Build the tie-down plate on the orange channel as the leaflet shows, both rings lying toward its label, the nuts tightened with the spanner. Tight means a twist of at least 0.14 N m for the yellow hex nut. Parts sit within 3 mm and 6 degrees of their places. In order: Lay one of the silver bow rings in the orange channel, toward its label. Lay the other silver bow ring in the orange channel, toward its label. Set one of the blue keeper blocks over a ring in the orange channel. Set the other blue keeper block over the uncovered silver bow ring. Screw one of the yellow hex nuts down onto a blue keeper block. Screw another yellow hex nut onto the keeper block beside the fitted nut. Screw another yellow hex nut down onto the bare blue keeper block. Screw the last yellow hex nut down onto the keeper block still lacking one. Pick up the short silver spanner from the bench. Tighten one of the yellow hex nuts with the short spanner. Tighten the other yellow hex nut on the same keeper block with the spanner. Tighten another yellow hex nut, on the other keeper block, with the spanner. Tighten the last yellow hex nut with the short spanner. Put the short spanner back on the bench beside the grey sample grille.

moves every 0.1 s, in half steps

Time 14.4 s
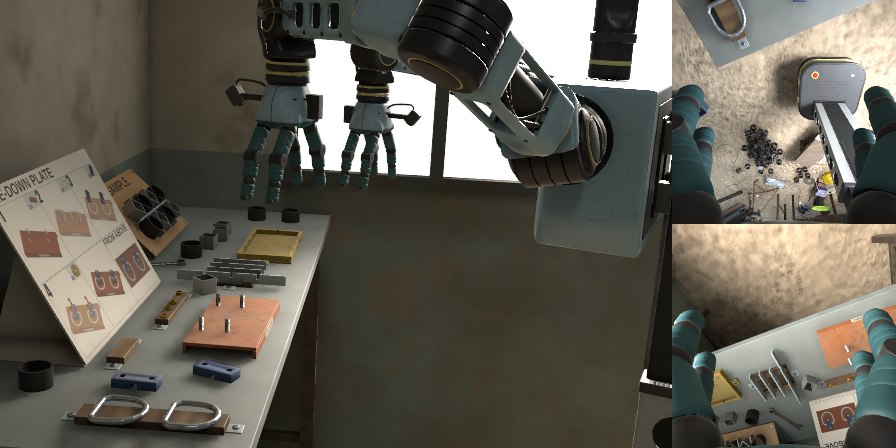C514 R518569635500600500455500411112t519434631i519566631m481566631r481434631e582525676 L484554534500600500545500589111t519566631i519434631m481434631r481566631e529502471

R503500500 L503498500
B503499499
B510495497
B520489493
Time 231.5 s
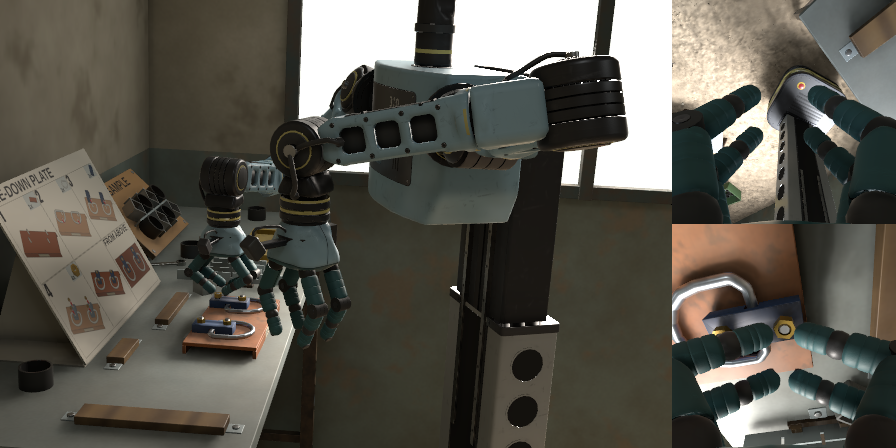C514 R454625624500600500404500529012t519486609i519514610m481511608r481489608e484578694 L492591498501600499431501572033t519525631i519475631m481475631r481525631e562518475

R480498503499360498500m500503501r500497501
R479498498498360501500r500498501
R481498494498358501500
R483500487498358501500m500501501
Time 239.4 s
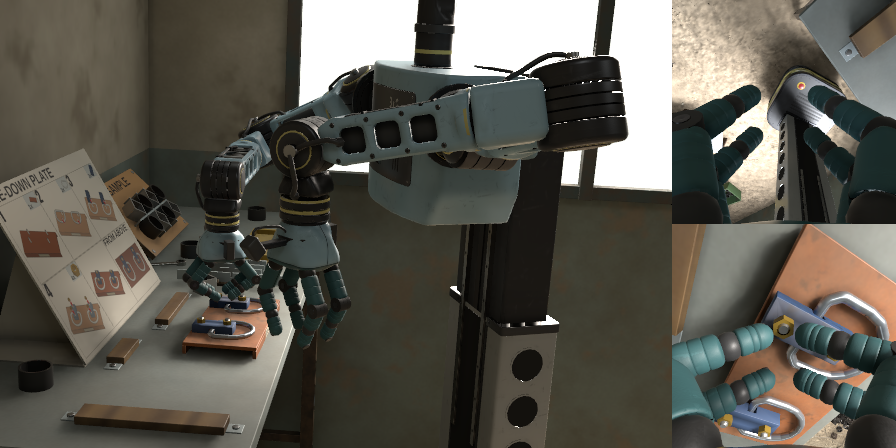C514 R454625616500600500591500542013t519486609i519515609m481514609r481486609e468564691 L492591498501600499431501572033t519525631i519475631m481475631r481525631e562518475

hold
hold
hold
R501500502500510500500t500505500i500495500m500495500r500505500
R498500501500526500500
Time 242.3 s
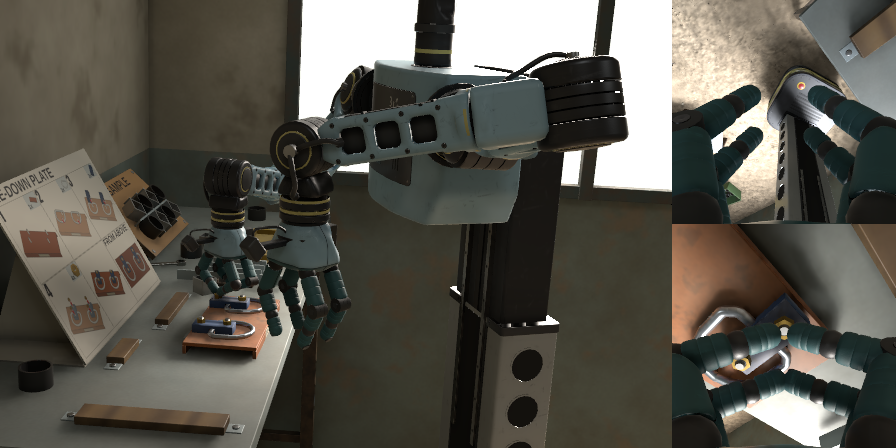C514 R456625623500600500437500578003t519491609i519510610m481506607r481494608e487583692 L492591498501600499431501572033t519525631i519475631m481475631r481525631e562518475

hold
hold
hold
R502500503500500500500
hold
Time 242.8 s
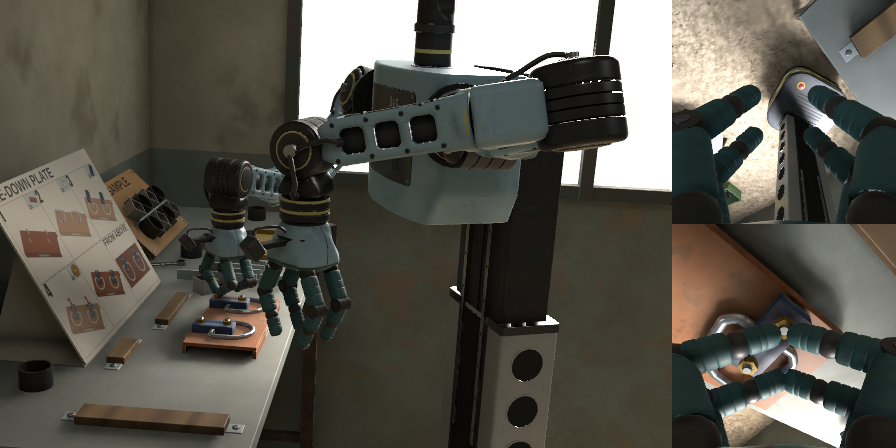C514 R456625622500600500445500583003t519491609i519510610m481506607r481494608e487584691 L492591498501600499431501572033t519525631i519475631m481475631r481525631e562518475

hold
R502500506500490500500t500502499i500496498m500498499r500502499
R500500507500474500500t500500501i500501500m500501500r500501500
R495498511500436500500t500498500i500502500m500502500r500498500
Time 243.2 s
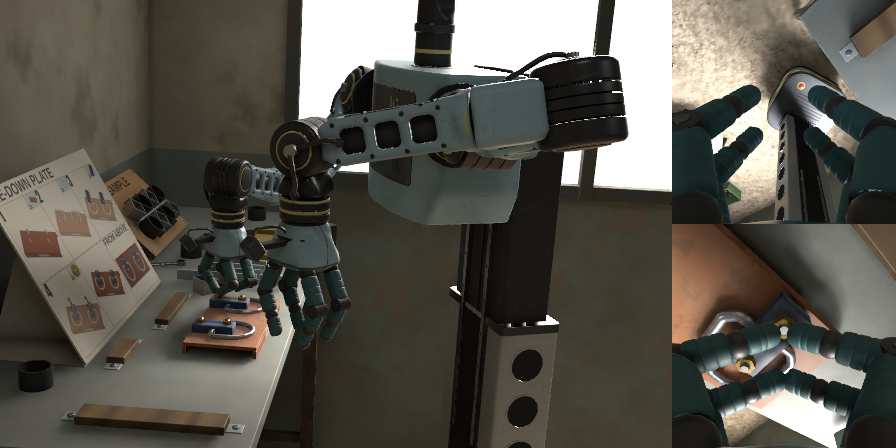C514 R456625623500600500438500579003t519490610i519510610m481507608r481494608e487583692 L492591498501600499431501572033t519525631i519475631m481475631r481525631e562518475

R489500513498398501500t500495500i500505500m500504500r500496500
R484500512498372501500t500495500m500504500r500495500
R480500510500362500500m500505500r500494500
R479498505500360500500m500504501
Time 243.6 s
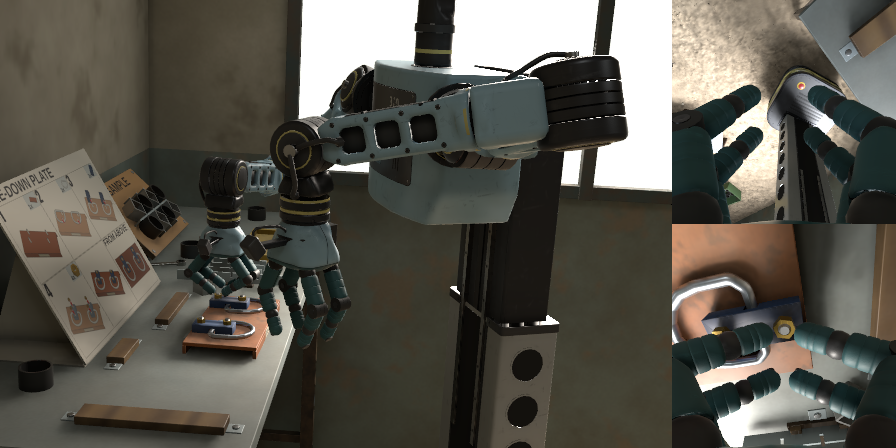C514 R453625624500600500402500519013t519486610i519514610m481512608r481489608e483578695 L492591498501600499431501572033t519525631i519475631m481475631r481525631e562518475

R478498501500360500500r500496501
R479498498500360500500t500500499
R481498494498358501500
R483498490500358500500
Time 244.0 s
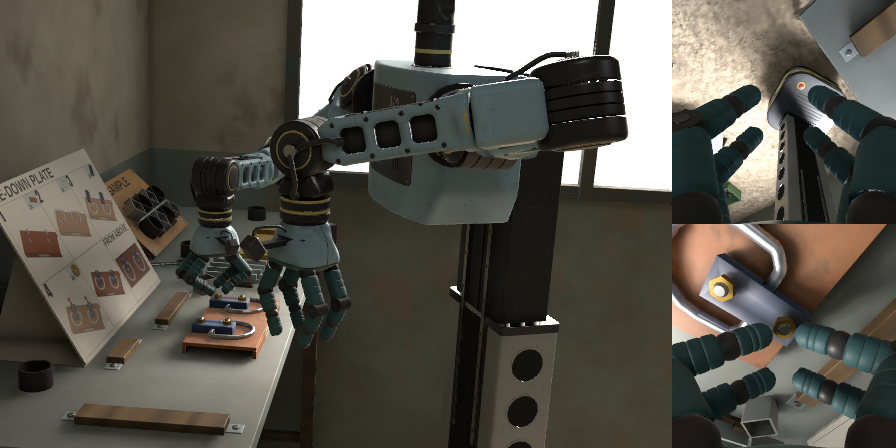C514 R450625624500600500419500442013t519486609i519515610m481514609r481486609e479574695 L492591498501600499431501572033t519525631i519475631m481475631r481525631e562518475

R487498485500358500500
R490500483500360500500
R495500479500360500500
R499500478500358500500
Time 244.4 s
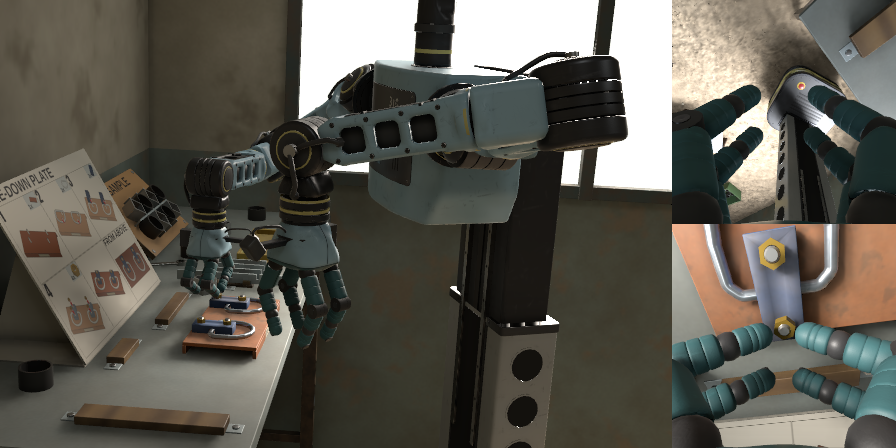C514 R448625621500600500476500403013t519486609i519515610m481514609r481486609e475571693 L492591498501600499431501572033t519525631i519475631m481475631r481525631e562518475

R502498479500358500500
R507498480500358500500
R511498482500358500500
R515500484500358500500
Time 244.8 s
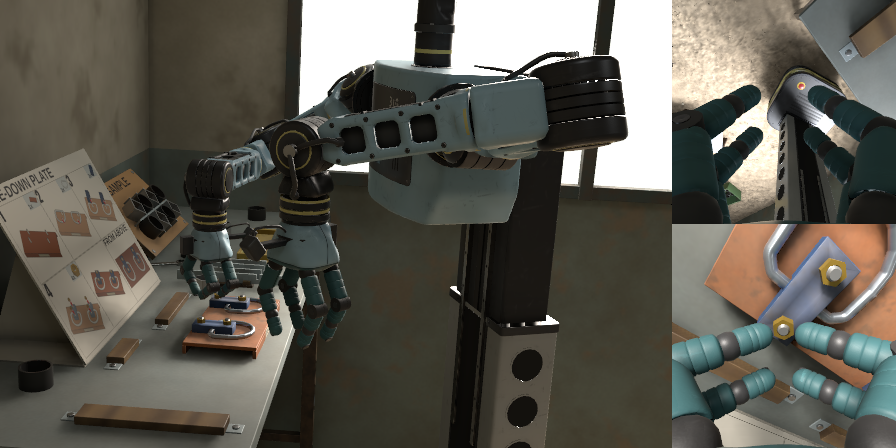C514 R449625617500600500563500422013t519486609i519515610m481514609r481486609e471569691 L492591498501600499431501572033t519525631i519475631m481475631r481525631e562518475

R518500487500358500500
R521498492500360500500
R524498495500360500500
R524500499500360500500
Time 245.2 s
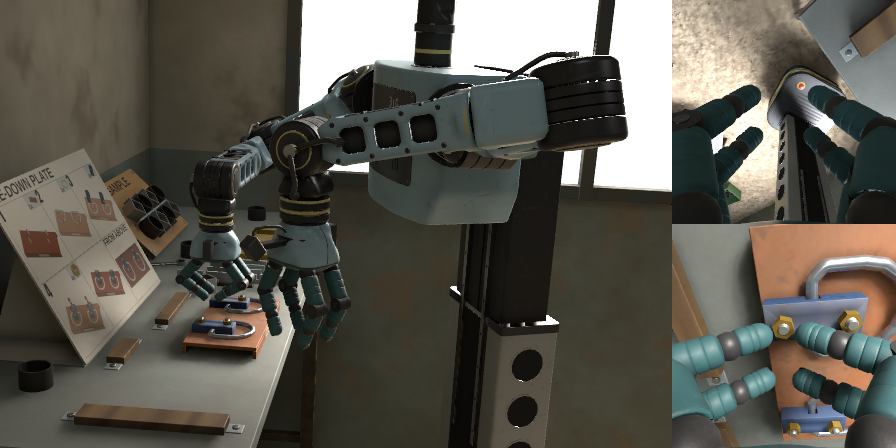C514 R452625615500600500600500492013t519486609i519515610m481514609r481486609e469567690 L492591498501600499431501572033t519525631i519475631m481475631r481525631e562518475

R522502503499366498500
R518500504499404498500
R511500505500448500500
R504498502500480500500
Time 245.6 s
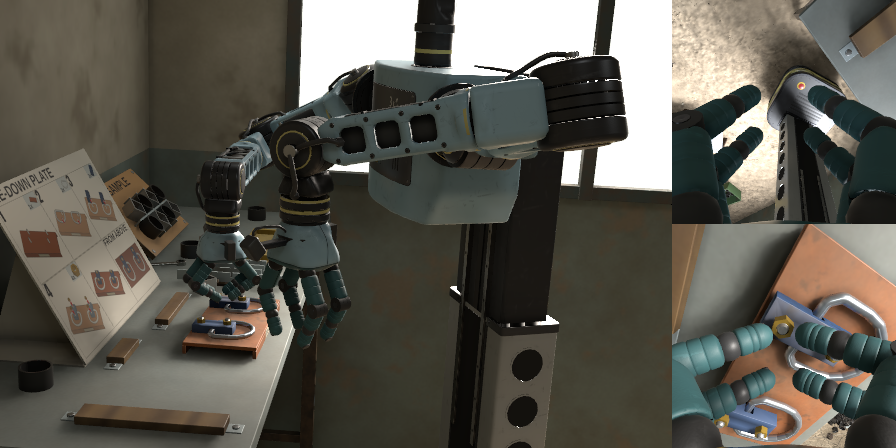C514 R454625616500600500591500542013t519486609i519515610m481514609r481486609e468564691 L492591498501600499431501572033t519525631i519475631m481475631r481525631e562518475

hold
R501500502
hold
R501500502498506501500t500505500i500494499m500495500r500505500
R498500501498516501500
